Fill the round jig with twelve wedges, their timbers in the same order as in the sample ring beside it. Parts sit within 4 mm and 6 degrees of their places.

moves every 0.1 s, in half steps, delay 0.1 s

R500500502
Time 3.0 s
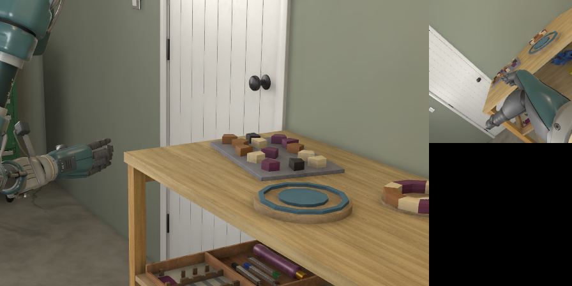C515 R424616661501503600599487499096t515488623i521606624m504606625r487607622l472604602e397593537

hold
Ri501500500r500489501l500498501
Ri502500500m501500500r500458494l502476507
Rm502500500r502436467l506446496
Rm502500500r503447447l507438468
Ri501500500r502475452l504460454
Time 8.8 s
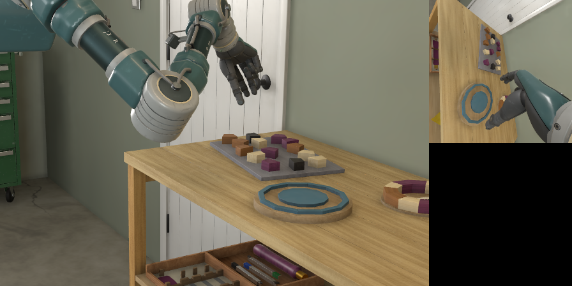C515 R519579645538592491522500598096t515488623i524605624m506606625r490540566l478539560e479568553

B520569493
B521571493
B521571493
B520569493
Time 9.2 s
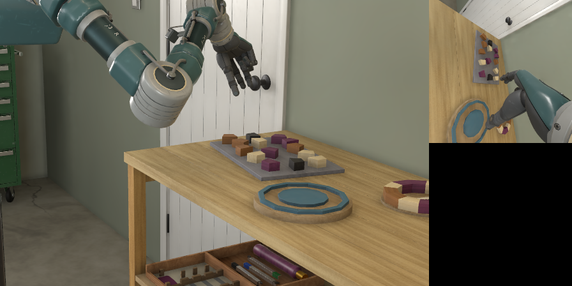C515 R517579671538592491524500597096t515488623i524605624m506606625r490540566l478539560e475568580

B519565494
B518560494
B516554495
B514546495
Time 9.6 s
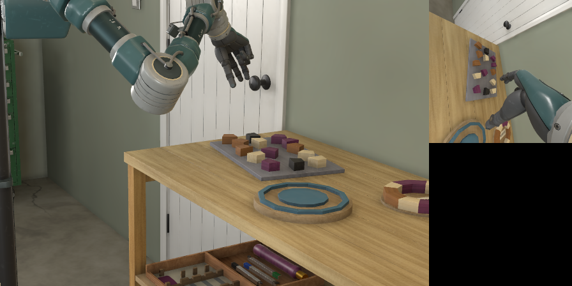C515 R516579696538592490526500597096t515488623i524605624m506606625r490540566l478539560e472568605

B511538496
B508528497
B505518499
hold
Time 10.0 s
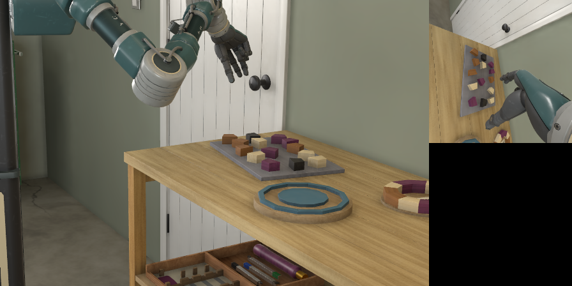C515 R516579712538592489527500596096t515488623i524605624m506606625r490540566l478539560e471568621

hold
hold
hold
hold
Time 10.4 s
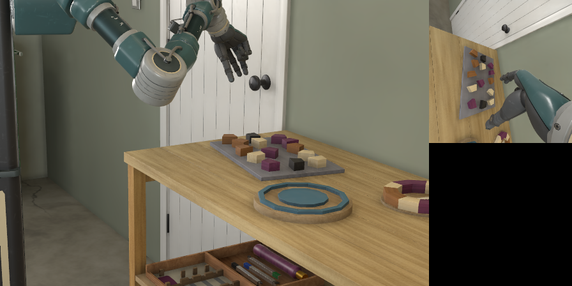C515 R516579713538592490527500596096t515488623i524605624m506606625r490540566l478539560e471568623

hold
hold
hold
hold
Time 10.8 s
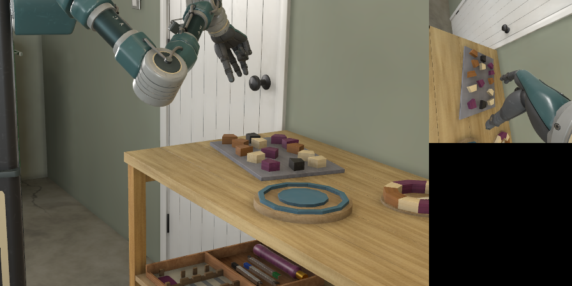C515 R516579714538592489527500596096t515488623i524605624m506606625r490540566l478539560e471568624

hold
R498508502e500508500
R497522504e500522500
R497538504e498538498
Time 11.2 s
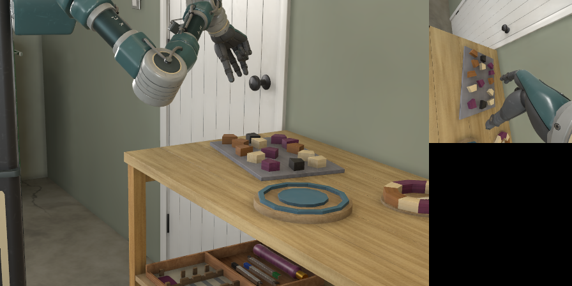C515 R516580713538592490527500596096t515488623i524605624m506606625r490540566l478539560e471568623

R498550502e496546497
R496554501e495548495
R496552501e497546495
R496544501e498544498
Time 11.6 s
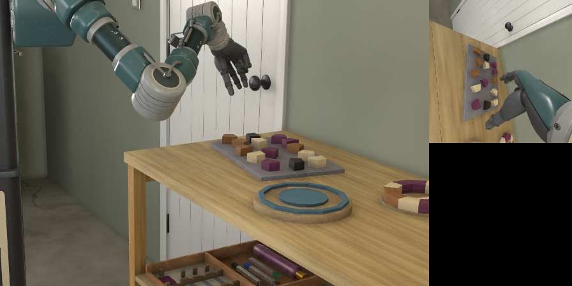C515 R516589714538592490527500596096t515488623i524605624m506606625r490540566l478539560e471577623

R498542502e500544498
R498542502e500544498
R498546502e500546498
R498542502e500546500
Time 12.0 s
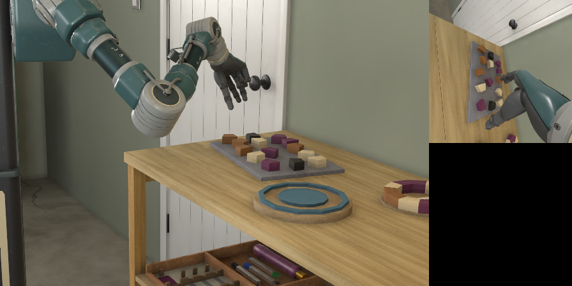C515 R516598714538592490527500596096t515488623i524605624m506606625r490540566l478539560e471586623

R498530502e504540501
R498514502e504522501
hold
hold
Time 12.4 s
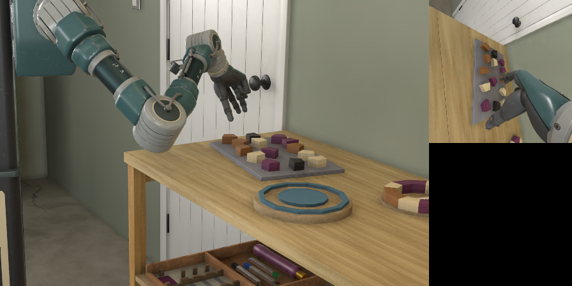C515 R516605714538592489527500596096t515488623i524605624m506606625r490540566l478539560e471594624

hold
hold
R503508507500490500500t500502501i500495501m500498500
R510516512500478500500t500507501i500489501m500492500
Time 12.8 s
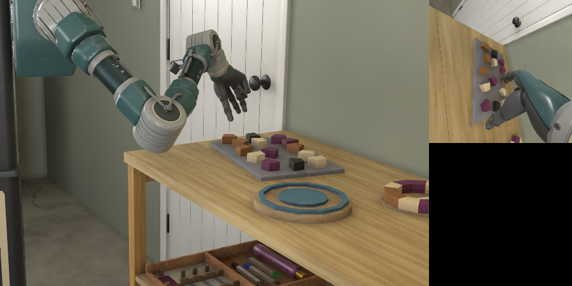C515 R516605714538592490527500596096t515488623i524605624m506606625r490540566l478539560e471593624

R517524516500470500500t500511501i500486501m500488500
R519528516500466502500t500512501i500488500m500488500
R521532519500462502500t500513500i500489500m500488500
R521530519502462500500t500512500i500489500m500488500
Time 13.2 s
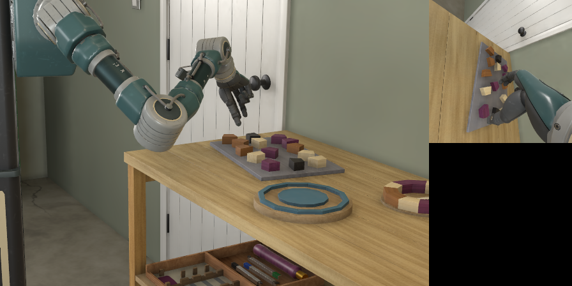C515 R519609716538592496509500600080t515498624i524591626m506595625r490540566l478539560e472592623

R520530520502462500500t500512500i500489500m500488500
R520530520502462500500t500513500i500490500m500488500
R520530520500462500500i500495500m500495500
R521530519500462500500t500503500i500497500m500495500
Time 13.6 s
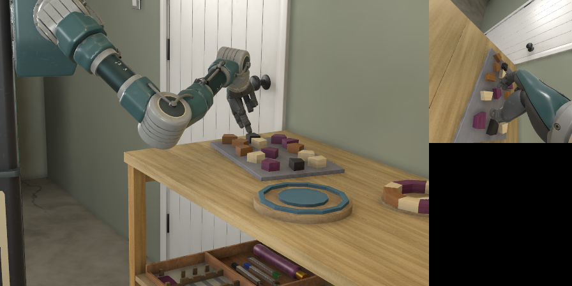C515 R523616721537593507482500598052t515512625i524578626m506581625r490540566l478539560e474592626

R521532519500462502500t500502500m500497500
R519534518500462502500t500504499i500496499m500496499r500500499l501500499
R519528518500466500500t500501500i500499500m500498500l501500500
R515526515500468500500
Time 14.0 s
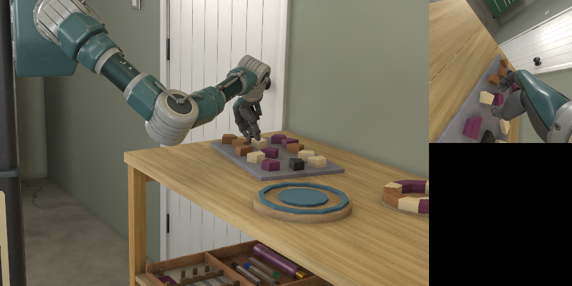C515 R528622725533593516457500590042t515518624i524575625m506576625r490540566l479539560e477591632

R512520513500474500500t500499500i500502500
R507518507500480500500i500501500
R503510505500488500500
R500506502500494500500
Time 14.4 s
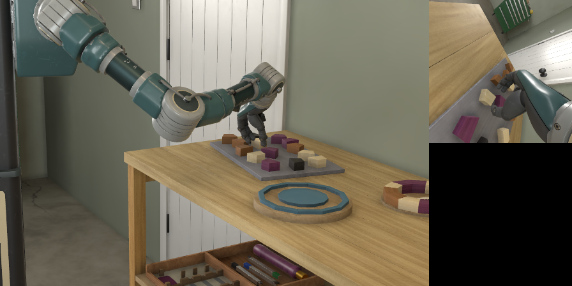C515 R531627727529593522441500580041t515518624i524575625m506575625r490540566l479539560e480591639

R498502502
hold
R498500502
hold
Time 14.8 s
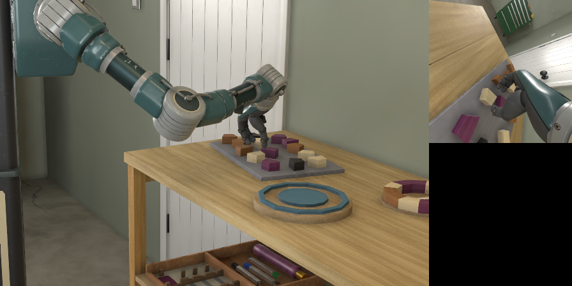C515 R531628728529593523439500579041t515519624i524575625m506575625r490540566l479539560e480591640

hold
R498512502
R500526502498502500500t500502500i500498500m500498500
R498534500t500504500
R498530500t500502500
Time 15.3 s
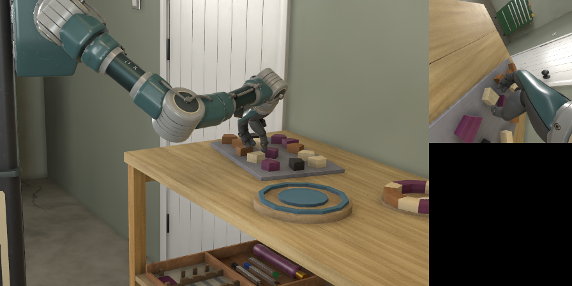C515 R531631728529593522439500579040t515519624i524574625m506574625r490540566l479539560e480592640

R498526500t500505499i500497499m500497499
R498520502t500499500i500499500m501500500
R498512502
R496506501
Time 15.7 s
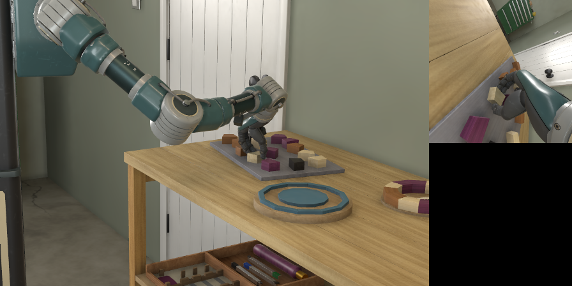C515 R532636727529593522439500579035t515522624i524572625m506572625r490540566l479539560e479593641

Ri500501500m500501500
hold
hold
Rt500504500i500495500m500495500
Ri500496500
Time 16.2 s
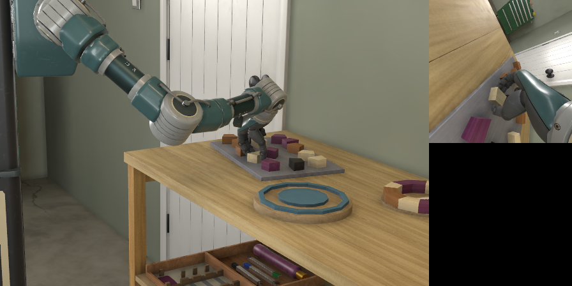C515 R531637727529593522439500579038t515520624i524573625m507573625r490540566l479539560e479594641

Rt500504500i500495500
Rt500503500i500495500m500495500
Rt500502500i500499500m500499500
Rt500509498i499496499m499496498r500501498l500500498
